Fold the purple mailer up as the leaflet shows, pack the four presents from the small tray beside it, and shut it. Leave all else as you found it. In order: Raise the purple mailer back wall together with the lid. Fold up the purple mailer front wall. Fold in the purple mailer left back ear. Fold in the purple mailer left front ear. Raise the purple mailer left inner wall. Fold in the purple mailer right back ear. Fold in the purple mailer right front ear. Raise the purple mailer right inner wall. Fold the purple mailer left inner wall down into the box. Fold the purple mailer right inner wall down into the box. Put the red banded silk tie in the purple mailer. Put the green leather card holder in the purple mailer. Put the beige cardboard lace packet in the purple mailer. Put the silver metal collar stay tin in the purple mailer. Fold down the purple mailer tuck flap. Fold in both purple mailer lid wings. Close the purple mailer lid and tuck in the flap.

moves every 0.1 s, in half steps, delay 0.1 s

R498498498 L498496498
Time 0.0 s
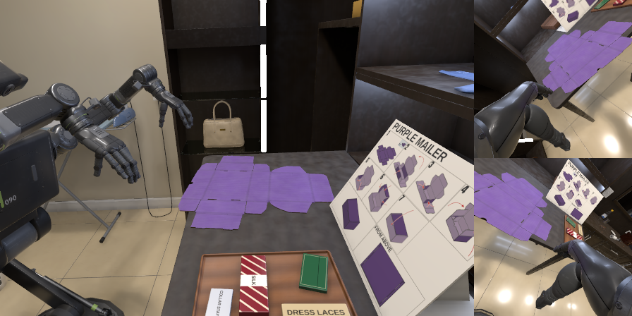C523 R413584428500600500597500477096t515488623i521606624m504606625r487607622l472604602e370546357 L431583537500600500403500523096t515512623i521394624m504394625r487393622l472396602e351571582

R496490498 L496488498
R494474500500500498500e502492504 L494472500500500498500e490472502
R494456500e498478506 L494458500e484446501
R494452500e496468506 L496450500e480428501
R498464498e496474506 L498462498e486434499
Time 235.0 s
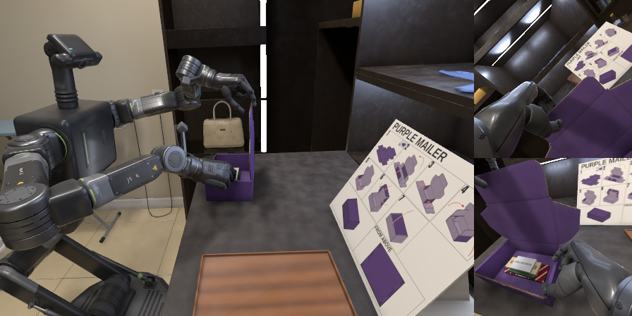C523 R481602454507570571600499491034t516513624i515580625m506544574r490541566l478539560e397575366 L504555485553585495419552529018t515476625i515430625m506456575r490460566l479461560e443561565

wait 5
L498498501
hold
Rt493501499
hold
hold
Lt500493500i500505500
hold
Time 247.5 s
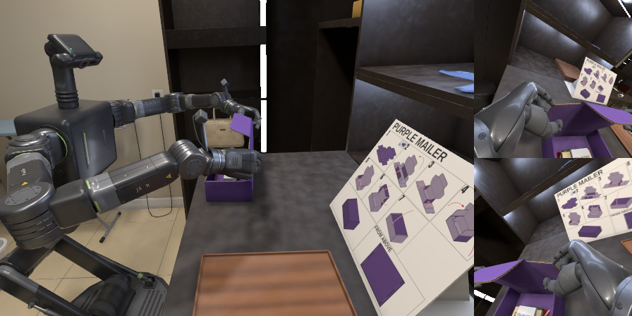C523 R502582441519542589598500479019t515523624i515570625m506544575r490540566l478539560e400576368 L507582517506542410400500493018t515476624i515430625m507457574r490460567l479461559e419575608

R498498501t500504500i500496500 Lt500496500i500504500
hold
Rt500504500i500496500 Li500505500
Rt500503500i500496500 Lt500497500i500505500
Rt500503500i500496500 Lt500497500i500505500
Rt500503500i500496500 Li500505500
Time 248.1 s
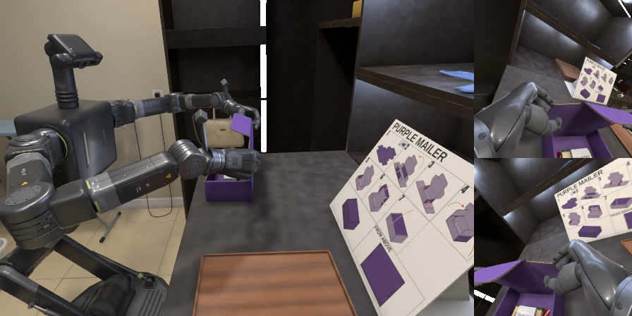C523 R502582441519542589598500479011t515528624i515565625m506543574r490540566l478539560e399576368 L507582517506542410400500493010t515472624i515436625m507457574r490460567l479461559e419575608

Rt499503500i500495500 Lt499497500i500505500
Rt499503500i500495500 Lt500497500i501505500
Rt500503500i501495500 Lt500497500i501505500
Rt500503500i500495500 Lt500497500i501506500
Rt500504500i500495500 Lt500497501i499500500
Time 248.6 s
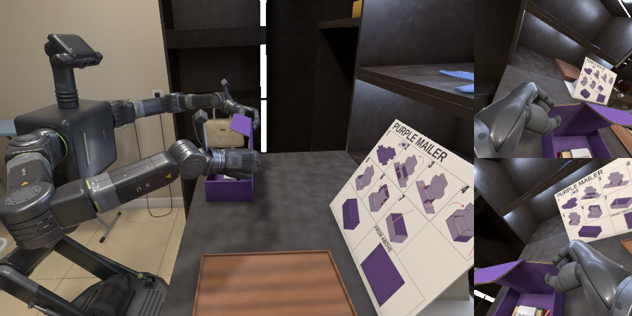C523 R502582442519542589598500479003t515533624i516558625m506543574r490540566l478539560e399576368 L507582517506542410400500493003t515467624i516443626m507457574r490460567l479461559e419575608

Ri500495500 Lt500497500i500499499
Rt500504500i501495499 Lt500496500
Rt500504500i500500499 Lt500494500
Ri500501500 Li500499500
Rt501504499i501495499 Lt500495500i500498501
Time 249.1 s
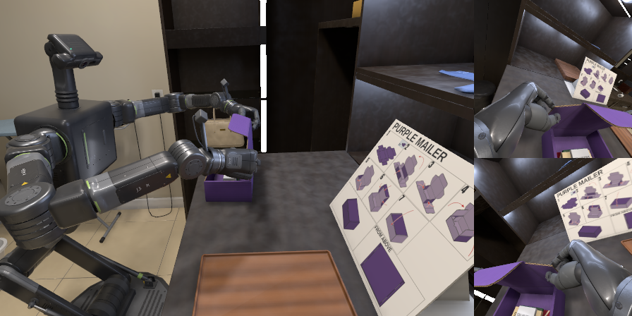C523 R502582441519542589598500479000t515538624i516554625m506544574r490540566l478539560e399576368 L507582517506542410400500493000t515462625i516443625m507457574r490460567l479461559e419575608

Rt502514494i503482493m500500497r500500498l501500498 Lt500497499i500502500r500500499
Rt503524488i505472486r500500497 Lt501487495i502513496m500500498r500500498l500500499
Rt504528486i506471484m500500497l501500497 Lt502477489i504525489m500500497r500500497l501500497
Rm500500497r500500497 Lt504471485i506529485m500500497r500500497
Rm500500497r500500497l501500497 Li505528485m500500497r500500497
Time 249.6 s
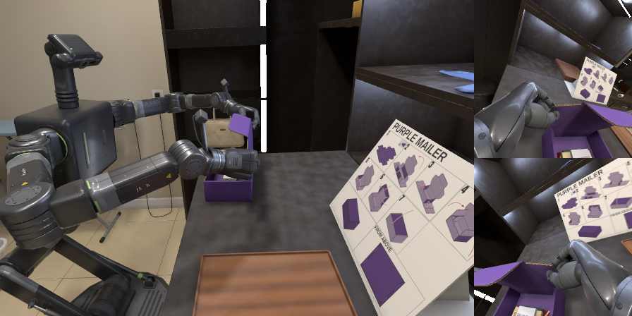C523 R502582442519542589598500479000t515540623i517551625m506544571r490540563l479539557e400576368 L507582517506542410400500493000t515457623i517445625m507457572r490460564l479461558e419575608

Rm500500497r500500497 Lm500500497r500500497l500500498
Rm500500497r500500497l500500498 Lt504473486m500500497r500500497l500500498
Rm500500497r500500497l500500498 Lm500500497r500500497l500500498
Lm500500497r500500497l501499498
Rm500500497r499501498l500501498
Lm500500497r500499498l500499498
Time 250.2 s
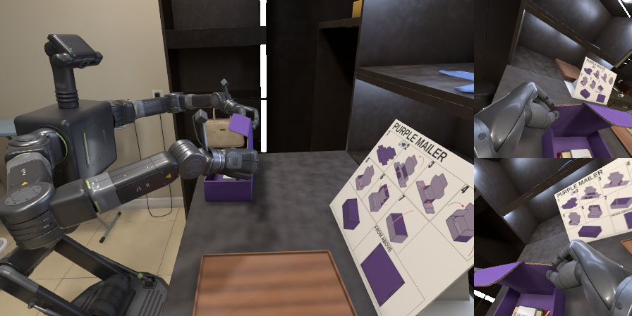C523 R502582442519542589598500479000t515540623i517551625m506544565r490540558l479539553e399576368 L507582517506542410400500493000t515456623i517445625m507456567r490460559l479460553e419575608

hold
Rm500501498r500501499l500501499
Lm500499498r499499499l500499499
hold
R496498501500502500500r500502499l500501499 L497498503500498500500
R490498501500514500500 L488498503501486502500r500499499l500500499
R482498503500526500500 L480500501502474501500
R474500505500534500500 L473500501500466500500
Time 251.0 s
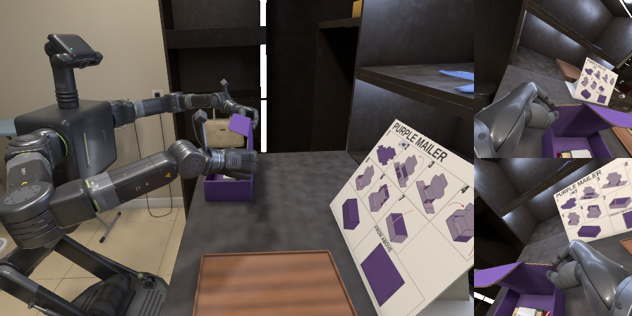C523 R502582442522542588597500476000t515540623i517551625m506545563r490543556l478542551e399574367 L507582517509542410401500490000t515456623i517445625m507455563r490458557l478458551e418574609

R472500505500536500500 L475500498500464500500
R477500506500538500500e495508497 L479500497500462500500
R483498507500540500500 L482500496500460500500
R484498508500540500500 L482500494499460498500
R484498510500542500500 L481500492499458498500e526508474
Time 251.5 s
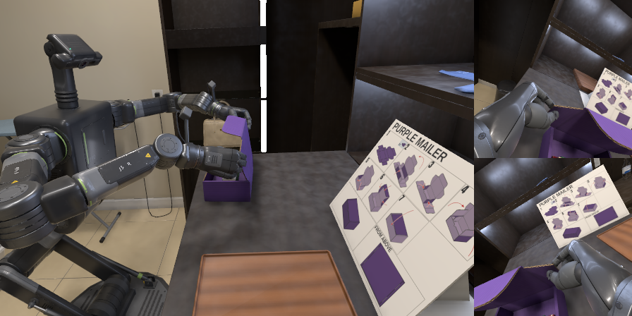C523 R497582442548543577585500447000t514540623i517551625m506545562r490543556l478542551e396574366 L502582517536543417409500460000t514456623i517445625m507455563r490458556l478458551e417576610

R485498512500542500500 L481498492500460500500
R485498514499542498500 L483498490500460500500t506474487r500499499
R486498516499540498500 L482498486500460500500
R486496518500540500500t507526488 L481498484500458500500
R485496521500540500500e562496554 L482498480500460500500e552496432
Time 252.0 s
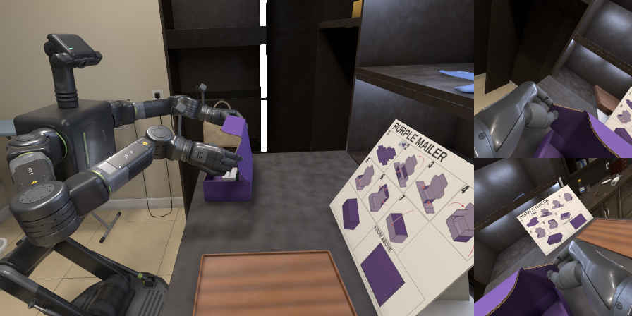C523 R494583444572542555560500420000t513541623i517552625m506545562r490543556l478542551e405577372 L499582516564542436429500430000t513455623i517444625m507455563r490457556l478458551e425578601

R484498525500540500500e566492563 L481500476500460500500t507476488e552494424
R485498529500536500500 L481498474501466502500
R486498533498526501500 L480498470501476502500
R486498535498514501500 L482498470502486499500
R488498534 L483500467
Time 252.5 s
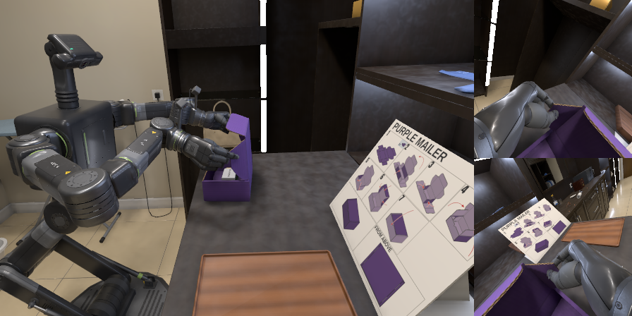C523 R491582448586542530533500406000t515542623i517552625m506545562r490543556l478542551e419576385 L496582512580542458454499411000t515455623i517444625m507455563r490457556l478458551e436577585

R493500535 L489500466502502501500
R499500535501494502500 L493502465501508502500
R503502536501488502500 L497502466501512502500
R507502533499482502500e501496502 L500502467501518502500t504473486e501496498
R502504531498480501500e497496497 L499506471501520502500e499496504
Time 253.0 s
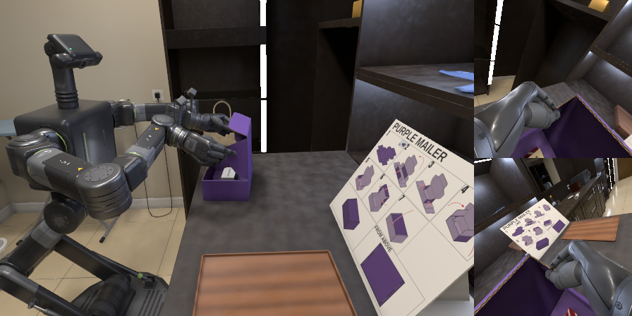C523 R490582455586542529532500405000t517539624i517552625m506545562r490543556l478542551e423577391 L494582505581542459454500411000t517457624i516444625m507455563r490457556l478458551e440578578

R493510527 L490512478
R484518525t501526487i507468483 L481518484
R481522522 L479522485t501473486
R481524522501490504500 L479524485
R481526522 L479526485
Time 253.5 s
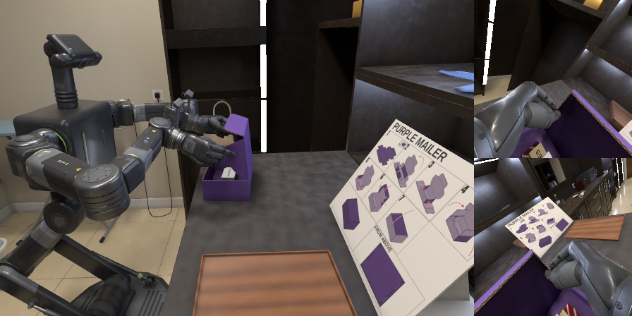C523 R488584456585541533536499407000t518540623i516555626m506545562r490543556l478542551e422577390 L491584504579541455450501413000t518457624i516442625m507455563r490457556l478458551e439578579

R480528520 L480528487
R482528519 L482530488
R486528516502488506500 L484530488501512504500
R486530516 L484530488
R488532516502488506500e490524492 L487532489502512506500e494524508
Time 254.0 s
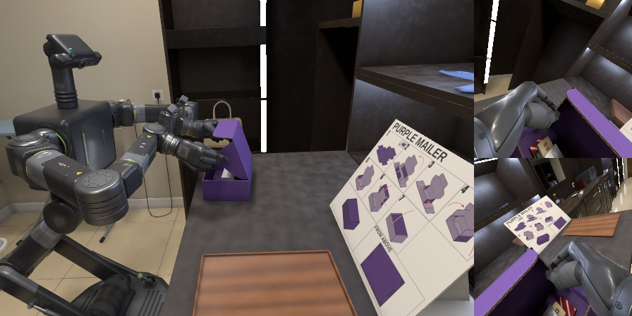C523 R483588457585540534537499407000t518540623i516556626m506545562r490543556l478542551e421580390 L486588504579540454450501414000t517458624i516442625m507455563r490457556l478458551e438581580

R489534513500486506500e487530489 L487532489500516506500e489532513
R490532511500482506500e478532479 L490532492500520506500e482532525
R493532506500476506500e469530467 L493532496501524504500e477530537
R496530501501472504500e458528457 L494530502501528504500e467528548
R497530495501466504500e444524446 L497530505502534506500e459526563
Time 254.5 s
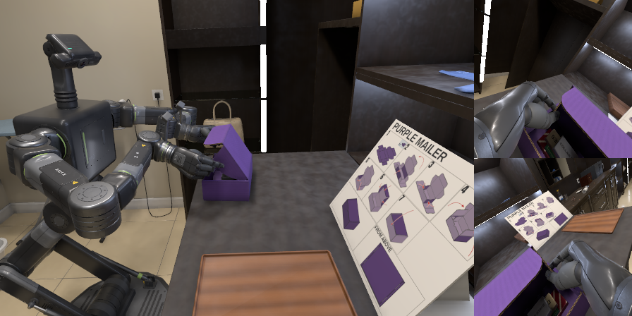C523 R480593457582541540544499410000t517540623i516556626m506545562r490543556l478542551e417586386 L483593505576541449443501418000t517458624i516442626m507455563r490457556l478458551e435588584

R496524491501462504500 L498526509501538504500e449510573
R495526489500458506500 L499526511501542504500
R496522491502464506500 L498522509499538504500
R497516495502476506500 L498518501500526506500
Rt503532485i507469483 Lt501468485
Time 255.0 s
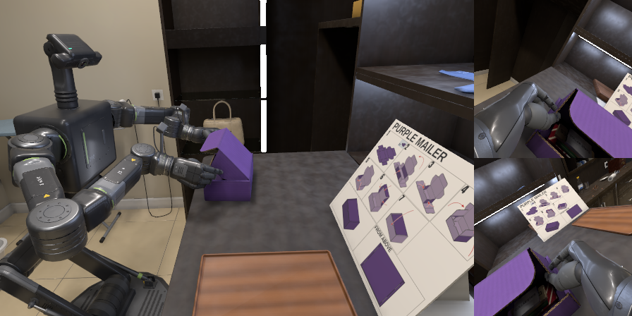C523 R478598455570541559565498424000t517535624i516555626m506545562r490543556l478542551e403588373 L482598508561541432425502434000t517461625i516442625m507455563r490457556l478458551e424590600

hold
Ri506470484
Rt502532486i505472486 Lt499473489i504525489
Rt501525491i504479491 Lt500489497i502510497
Rt500521493i503483493 Lt500501500i500499500
Rt500518494i502486495
Rt500516495i501488496 Lt501501500i499498500
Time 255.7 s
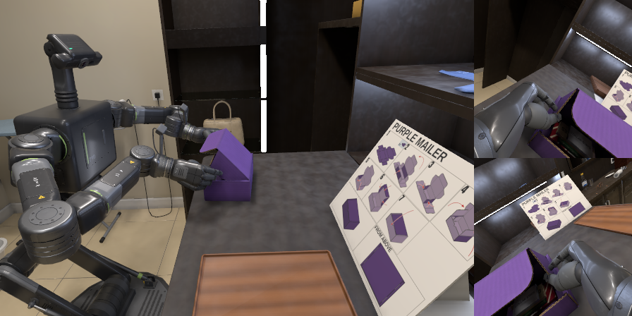C523 R478598454568542561567499426002t517533625i517555626m506545562r490543556l478542551e402588371 L482598509558541430422501437000t517463626i517442626m507455563r490457556l478458551e422590602

Rt500514496i500490497 Lt500502500i499497500
R500506500t501513497i501491497 Lt500506499i499494500m500500501r500501501l500500501
Rt501512497 Lt499512499i499488500m500500504r500502504l500501504
Ri501492498m500500501l500500501 Lt498515499i499482499m500501504r500501504l501503504
Rt500511497i501493498r500500501 Lt498517500i499479499m499501508r500501507l500501504
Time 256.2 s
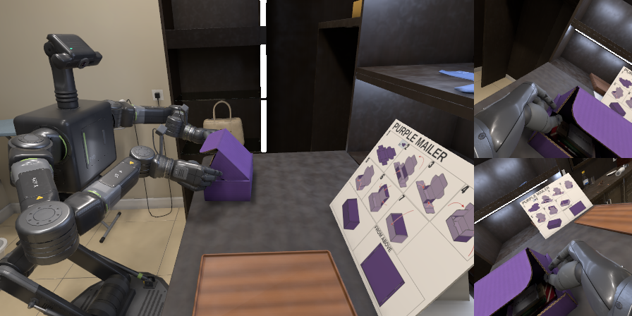C523 R478599454567542562568499427002t517533625i516555626m506545562r490543556l478542551e401588371 L482599508556542428421500439009t517469625i516435626m507455564r490458557l478459552e422590602

Rm500500502l501500501 Lt499517500i500483500m499501507r500501505l500500502
Ri501494498r500500501 Lt499515500i500488500m500500506r500500504l500500502
Rt501510497r500500501l501499501 Li500496500m500500503r500500502
Rm500500501r500499501 Lr500500502l501500502
hold
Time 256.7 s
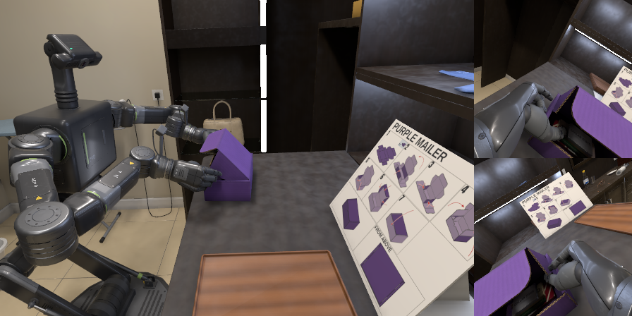C523 R478599454566542562569500427001t516533625i516553626m506545564r490543557l479542552e401588371 L482600508556542428421500439044t515493625i515411625m506457574r490459564l478461557e422590602

Rl500500501 Ll500500502
Rr500500501
Ll500500501
Ll501500501
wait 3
L497498503
L485498514
L472498526
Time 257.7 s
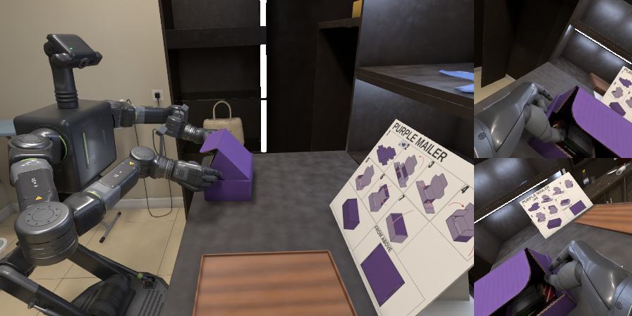C523 R478599454566542562569500427001t516533625i516553626m506545565r490542559l478541553e401588371 L482600508556542428421500439045t515494625i515412625m506457574r490459566l479461559e422590602

L460498529
L455498524
L460494521502506501500
R499502502 L471490524507516502500
L488484532513526503500e440454555
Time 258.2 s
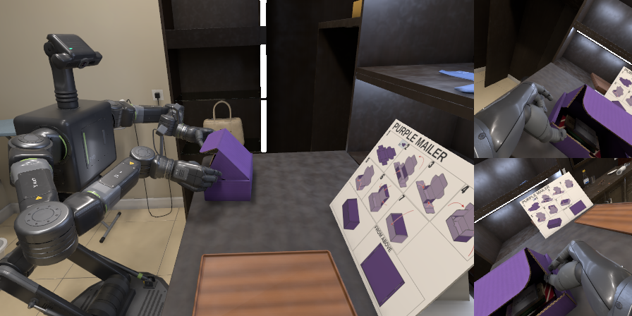C523 R478599454566542562569500427001t517533625i516552626m506545565r490542559l478541553e401588371 L473599514555543428420500440045t515494625i515412625m506457574r490459566l479461559e415589609

L498480538516532504500e432446555
L503474534518534506500e439448545
L505470528518534506500
L511462518520534505500
L515456509522532505500
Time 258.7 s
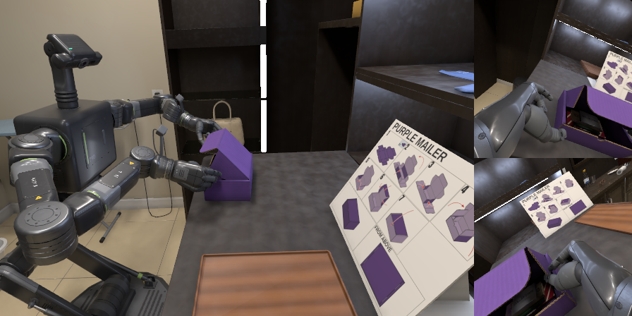C523 R478599454566542562569500427000t517533625i517552626m506545565r490542559l478541553e401588371 L471595521533555423407503462045t515494625i515412625m506457574r490459566l479461559e401578620

L516450498526530505500
L516448492528528505500
L519446487528528505500
L518446483529528507500
L519448476529526509500e557458458
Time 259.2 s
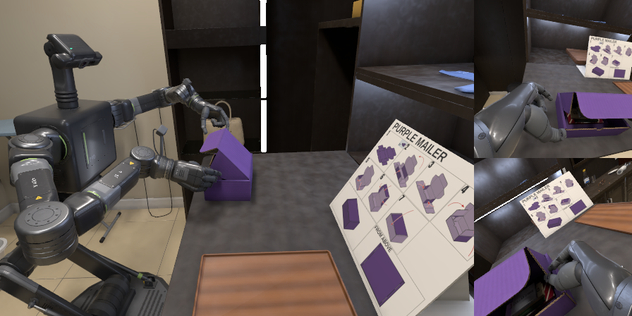C523 R478599454566542562569500428000t517533625i517552626m506545565r490542559l478541553e401588371 L475584521511572432401504488045t515494625i515412625m506457574r490459566l479461559e406569618

L518452468529524509500e562450446
L519460456530520513500
L520468441531516517500
L520478426532512519500
L519486416532508520500
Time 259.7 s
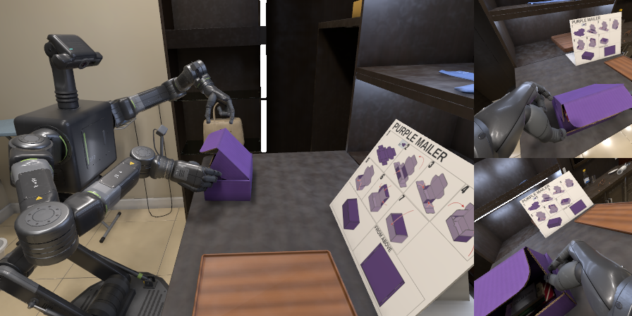C523 R478599454566542562569500428000t517533625i517552626m506545565r490542559l478541553e401588371 L479573513491587452401494508045t515494625i515412625m506457574r490459566l479461559e422558603

L518492412533506522500
L517494415530504521500
L509496442520502513500
L502498477
hold
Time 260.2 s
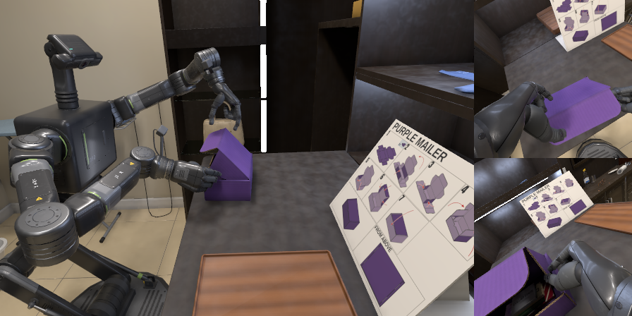C523 R478600454565542563569500428000t517533625i517551625m506545565r490542559l478541553e401588371 L483572493472593476404474509045t515494625i515412625m506457574r490459566l479461559e437546574

Rt498507499i500498499m500499502
Rt498507499i500497499r500500501l501499501
Rt499508499 Li500501501
Ri500498499m500500501 Li500502501
Rt499506499i500499500m500500502r500499502l500500502
